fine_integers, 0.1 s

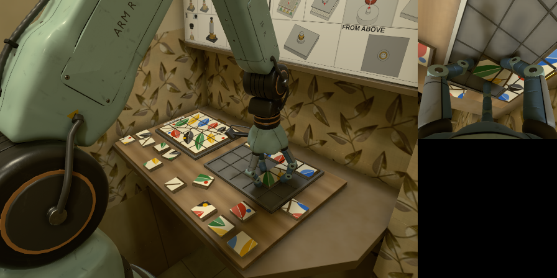R 429 -74 837, 2 -3 -100, 95 -31 2, 56, tips 0 -36 146, 31 17 146, -32 18 147. Base. Camera -103 -288 1294, 70 50 -51, 54 -84 -9
42935,-7444,83735,25186,18210,-67,5624,0,-3594,14607,3117,1727,14630,-3206,1804,14666,0,0,0

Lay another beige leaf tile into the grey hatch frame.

42664,-7364,84635,25186,18211,-68,5624,0,-3636,14605,3170,1778,14629,-3179,1803,14667,-5,-1,0
